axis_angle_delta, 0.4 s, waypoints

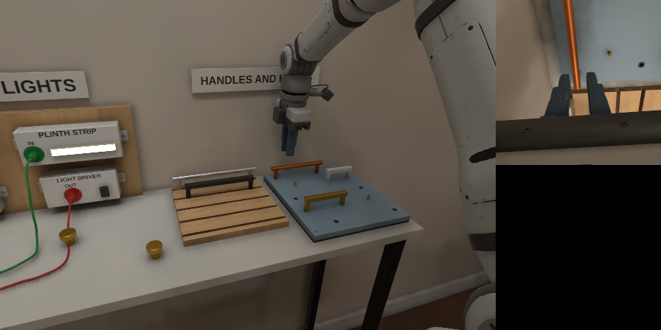R 616 -218 107, 5 -1 -100, -95 31 -5, 19. Camera 96 317 412, 71 -55 -43, -60 -80 3

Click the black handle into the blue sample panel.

position: 2.4 13.7 1.3; rotation: 0.32 0.95 0.00 2.5; gripper: 3.2
